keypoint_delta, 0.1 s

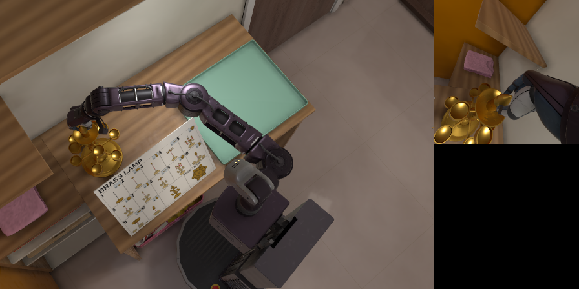R -353 1350 489, 0 100 0, -100 0 -10, 11, tips 12 23 104, 13 56 105, 6 37 55, -8 33 50, -18 34 45. Base. Camera 1688, 6 95 31, 100 -6 0

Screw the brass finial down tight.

R500499501489501490512501508t502513496i501489497m500501498r500501498l500501498 B500500500
